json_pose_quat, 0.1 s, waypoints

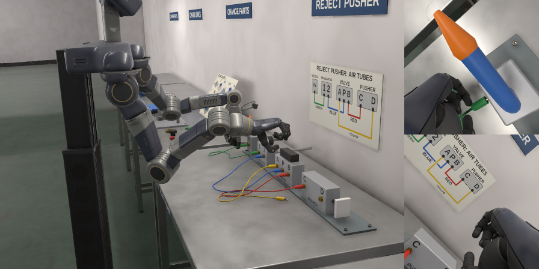R 589 -281 228, 62 1 -79, 75 31 59, 14, tips 17 26 106, 17 67 107, 6 44 75, -10 40 66, -22 39 59. L 517 323 44, 12 -56 -82, 20 -79 58, 4, tips 9 -34 104, 18 -61 107, 6 -45 62, -10 -43 56, -22 -42 50. Base. Camera 293 -1635 631, 3 97 -25, 100 -4 -4
{"right": {"position": [0.589, -0.281, 0.228], "rotation": [0.262, 0.554, 0.767, 0.193], "gripper": 0.014, "thumb": [0.017, 0.026, 0.106], "index": [0.017, 0.067, 0.107], "middle": [0.006, 0.044, 0.075], "ring": [-0.010, 0.040, 0.066], "little": [-0.022, 0.039, 0.059]}, "left": {"position": [0.517, 0.323, 0.044], "rotation": [0.301, 0.947, 0.112, 0.027], "gripper": 0.004, "thumb": [0.009, -0.034, 0.104], "index": [0.018, -0.061, 0.107], "middle": [0.006, -0.045, 0.062], "ring": [-0.010, -0.043, 0.056], "little": [-0.022, -0.042, 0.050]}, "base": [0.000, 0.000, 0.000]}

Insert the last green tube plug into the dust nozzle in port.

{"right": {"position": [0.590, -0.281, 0.228], "rotation": [0.258, 0.557, 0.766, 0.193], "index": [0.017, 0.068, 0.107], "middle": [0.006, 0.044, 0.074], "little": [-0.021, 0.039, 0.060]}, "left": {"position": [0.515, 0.323, 0.044], "rotation": [0.302, 0.946, 0.113, 0.025], "gripper": 0.003, "thumb": [0.015, -0.033, 0.105], "middle": [0.006, -0.044, 0.068], "ring": [-0.010, -0.041, 0.062], "little": [-0.021, -0.040, 0.055]}}
